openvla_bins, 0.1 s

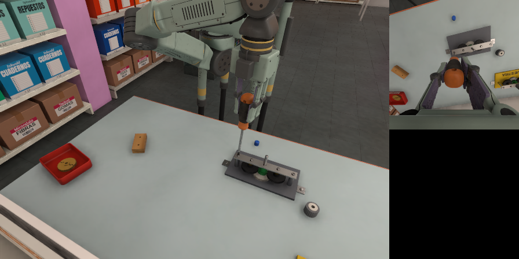R 126 -50 557, 1 78 63, 76 40 -50, 30. Base. Camera 520, 0 -78 -63

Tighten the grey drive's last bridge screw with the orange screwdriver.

129 128 128 127 165 156 0 128 128 128
